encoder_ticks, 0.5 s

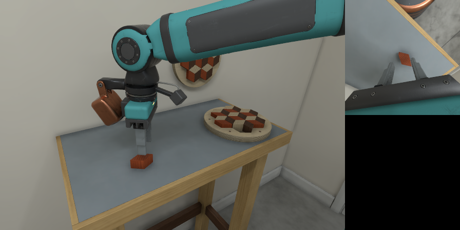R joints -53 -9 114 0 75 -13, 363 394 63, 0 -1 -100, -91 40 -1, 45. Camera -51 461 342, 85 -28 -44, -30 -95 2
1448,1948,3341,2043,2906,1897,45

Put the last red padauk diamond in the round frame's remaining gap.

1437,1955,3339,2050,2898,1883,45
